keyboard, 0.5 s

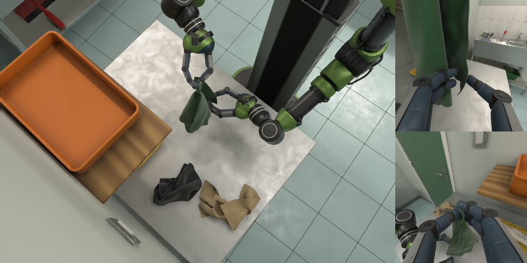R -11 928 423, -8 41 -91, -100 0 9, 0, tips 0 -4 144, 12 0 146, -12 3 148. L 47 1129 449, -94 21 29, 29 0 96, 15, tips 0 17 146, 12 -15 147, -12 -16 147. Base. Camera 2141, 0 96 28, 100 0 0

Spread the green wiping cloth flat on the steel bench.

L> r1 w1 x15 thumb 0 -9 0 index 0 10 0 middle 0 9 0
